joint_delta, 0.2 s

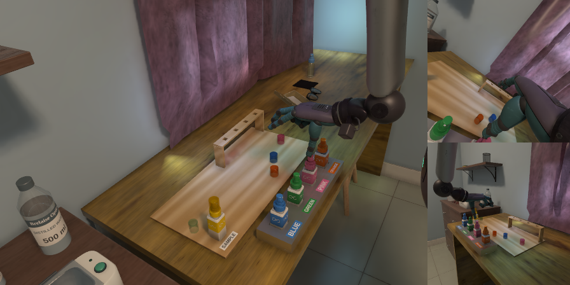R joints 18 50 6 142 -12 -75 -7, 451 -26 171, 47 0 -88, 88 0 47, 96, tips 16 -12 123, 24 106 124, 6 106 125, -10 40 67, -21 39 61. Torso joints 762. Base. Camera 157 647 635, 54 -65 -54, -81 -59 -9

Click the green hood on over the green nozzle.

R517481480496437536511480t499517501i500488501m500488500r500500500l500500498 B500500500
